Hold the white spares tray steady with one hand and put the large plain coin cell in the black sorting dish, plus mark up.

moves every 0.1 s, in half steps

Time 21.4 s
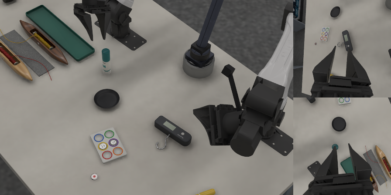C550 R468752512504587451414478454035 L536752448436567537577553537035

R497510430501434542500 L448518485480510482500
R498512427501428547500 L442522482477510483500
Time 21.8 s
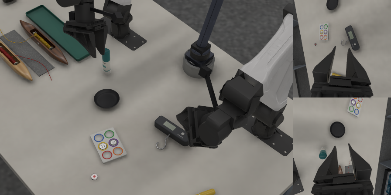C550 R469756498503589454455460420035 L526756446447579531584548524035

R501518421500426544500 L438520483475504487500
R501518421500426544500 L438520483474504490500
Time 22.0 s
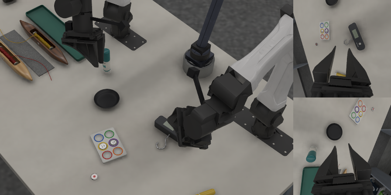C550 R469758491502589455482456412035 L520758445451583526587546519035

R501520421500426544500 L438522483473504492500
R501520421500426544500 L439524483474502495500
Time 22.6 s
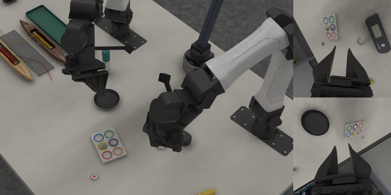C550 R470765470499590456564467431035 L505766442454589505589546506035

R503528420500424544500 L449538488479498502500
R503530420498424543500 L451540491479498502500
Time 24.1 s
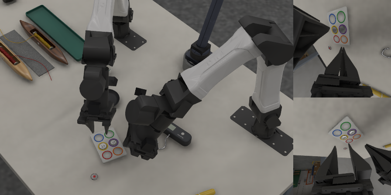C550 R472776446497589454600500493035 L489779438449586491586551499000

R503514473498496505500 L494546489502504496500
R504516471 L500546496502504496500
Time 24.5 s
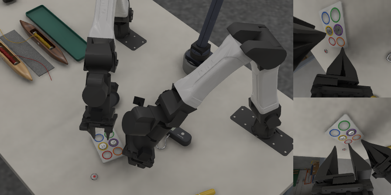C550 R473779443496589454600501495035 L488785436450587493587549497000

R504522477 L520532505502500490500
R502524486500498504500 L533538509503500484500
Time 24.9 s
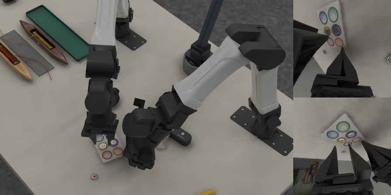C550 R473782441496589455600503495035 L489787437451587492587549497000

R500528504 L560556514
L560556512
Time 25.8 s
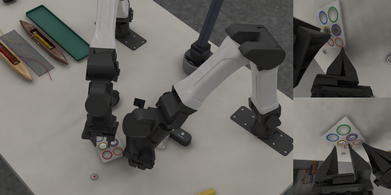C550 R473784441496589455600502495035 L489787437451587492587549497000

R502518501
R500526509506500501500
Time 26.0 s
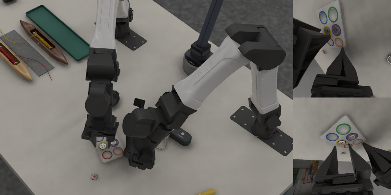C550 R474784441496589454600502496035 L489787437451587492587549497000

R499534517512500499500
R503546532518500499500
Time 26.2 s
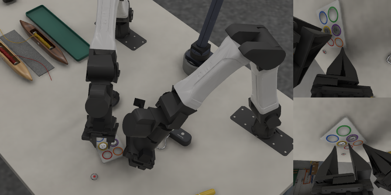C550 R473785441496589455600502495035 L489787437451587492587549497000

R505562551527500499500
R505586577540500499500
R505606601550500496500
R505610605553500495500
hold
R507610604552500497500
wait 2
R507614639568500496490 L560556514
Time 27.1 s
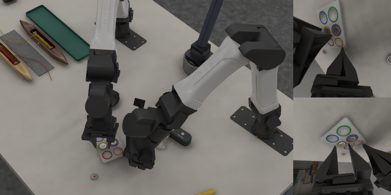C550 R474786442496589456600502496035 L489787437451587492587549497000

R507618668579500494500
R506618670581500495500
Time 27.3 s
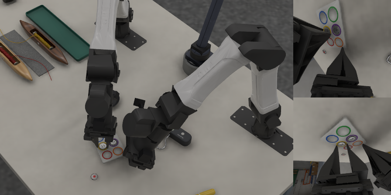C550 R473786442496590457600502496025 L489787437451587492587549497000

hold
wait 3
R506612637565502497491
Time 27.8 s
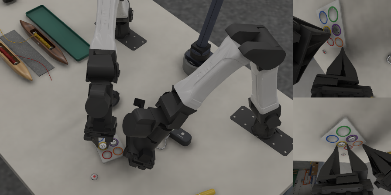C550 R474786442496590457600502496025 L489787437451587492587549497000

R506606608554502498500
R501592589545500498500
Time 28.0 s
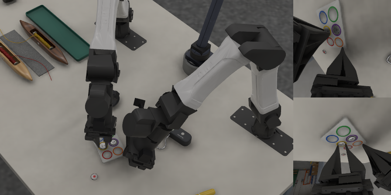C550 R473785441496589455600502495019 L489787437451587492587549497000

R500578572538500498500
R503562556529500498497
R501546540520500500500
R501516522511500500500
R497488507500500500500
R497476503497500501500
R500466500495500502500
R497452497490500502500
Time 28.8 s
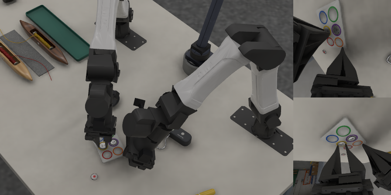C550 R474785441496589455600502495019 L489787437451587492587549497000

R495442496488500501500
R495450498490500502500
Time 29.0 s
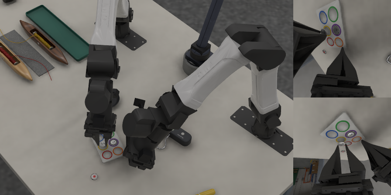C550 R473781441496588452600502495019 L489787437451587492587549497000

R500470500
hold
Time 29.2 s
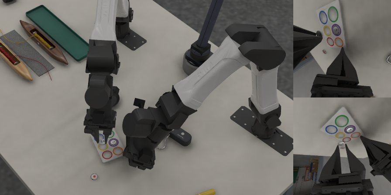C550 R473779440496587450600502495019 L489787437451587492587549497000

hold
R495484520500504500500
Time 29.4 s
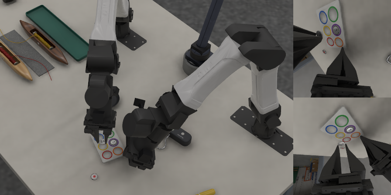C550 R473778440496587450600502495019 L489787437451587492587549497000

R496482538502508501500
R501476564502512501500
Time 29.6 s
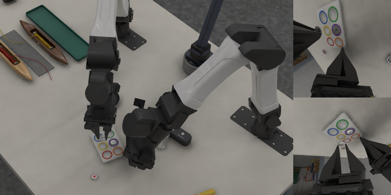C550 R473778444495587451600502493019 L489787437451587492587549497000

R498472582499518502500
R498476600499522502500
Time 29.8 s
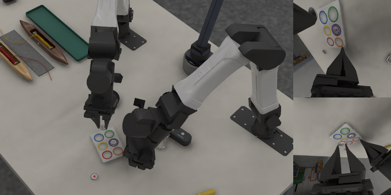C550 R473776454492588453599502486019 L489787437451587492587549497000

R498484605500522500500
R499496607500520500500
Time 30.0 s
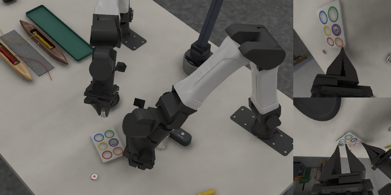C550 R473775464489588454598502480019 L489787437451587492587549497000

R499506607500520500500
R499514598499520502500
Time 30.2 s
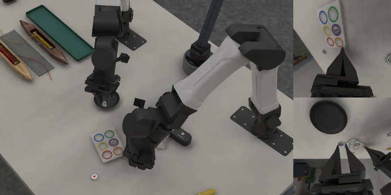C550 R473776475486589456596502473019 L489787437451587492587549497000

R500516581499518502500
R501514555499514502500
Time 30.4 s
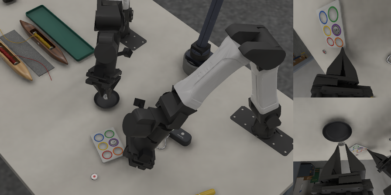C550 R473778482484589457595502468019 L489787437451587492587549497000

R500510533499510502500
R500504515
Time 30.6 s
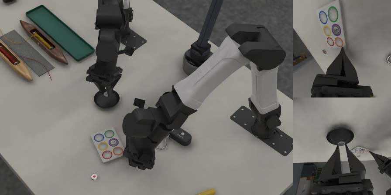C550 R473779485482589458594503466019 L489787437451587492587549497000

hold
hold
hold
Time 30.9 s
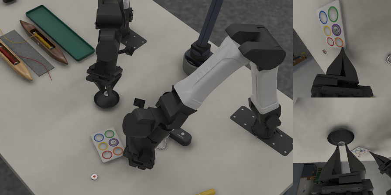C550 R473779485482589459594503466019 L489787437451587492587549497000

R497508501499502502500
R496522505502502501500
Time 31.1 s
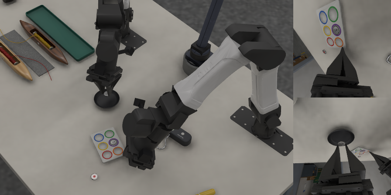C550 R473780485482589459594503465019 L489787437451587492587549497000

R494530504
R492534503502504501500
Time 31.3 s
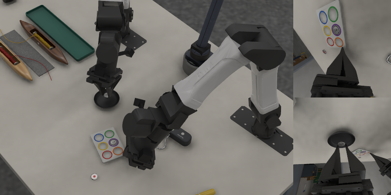C550 R473782485482589459594503465019 L489787437451587492587549497000

R491534505
R493530506
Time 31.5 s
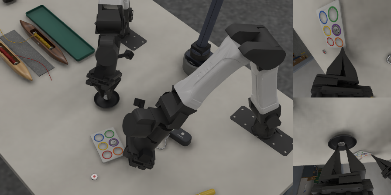C550 R472785486482589459593503465019 L489787437451587492587549497000

R498524505
R500518504503500499500
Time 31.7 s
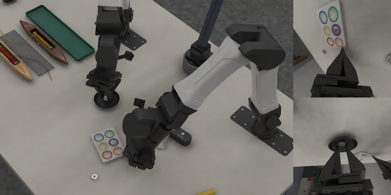C550 R472786486482589459593503465019 L489787437451587492587549497000

R500516504
R501516507504500500500
R499516506
hold
R501516507504500500510 L556552512503500473500
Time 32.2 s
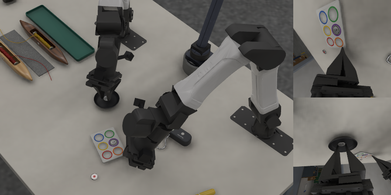C550 R473786486482589459594503465019 L489787437451587492587549497000

L536534508502500481500
L517510501501500494500
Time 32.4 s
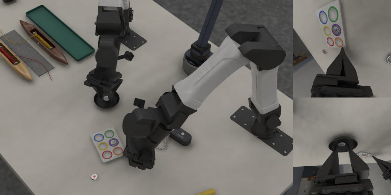C550 R473786486482589459594503465029 L489786437451587493587549497000

L506478496499498497500
L499450497497500501500
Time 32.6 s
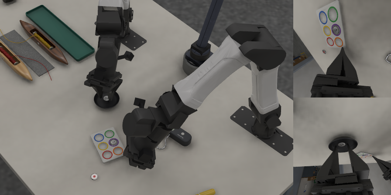C550 R473786486482589459594503465029 L489786437452587493588548498000

L496446494496500505500
hold
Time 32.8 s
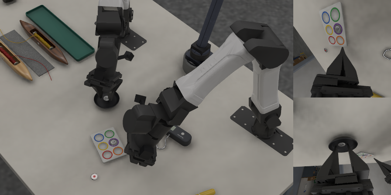C550 R473786486482589459594503465029 L490782437451587493587549498000

L491470491
hold
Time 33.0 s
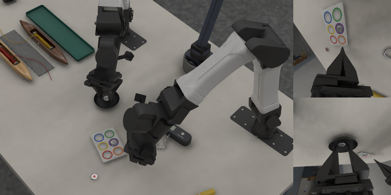C550 R473786486482589459594503465029 L489781437451587493587549497000

R500510504 L494478495498500504536
R499490502500500500500 L495472496
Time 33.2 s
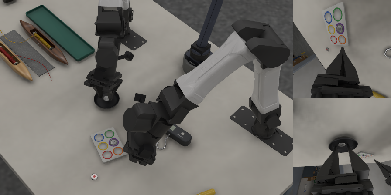C550 R473786486482589459594503465029 L489781437451587493587549498010

R497466497496500500500 L497458497
R499440497 L503438497496500505500
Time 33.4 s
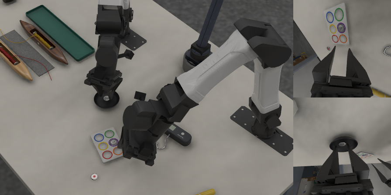C550 R472784487482590460594503465029 L489778437451587493587549498036

R499418497 L511422496
R502412505 L522414495
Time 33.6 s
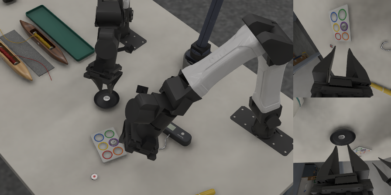C550 R472776487482589459594503465029 L491772437450586492587550497036

R504416515 L529418500
R504426524 L529434504
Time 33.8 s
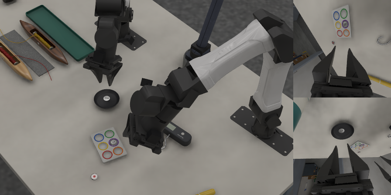C550 R473769489482589458594502465029 L494765437450586492587550497036

R505432527 L521452507501502503500
R505446522 L511470505
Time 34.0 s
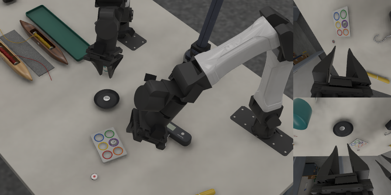C550 R473764491482589458594502465029 L496763438450587493587549497036

R504458515
R503474508
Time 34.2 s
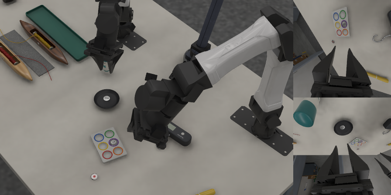C550 R473762493482589458594502465029 L496763438451587493587549497036

R501482503496500500500
hold
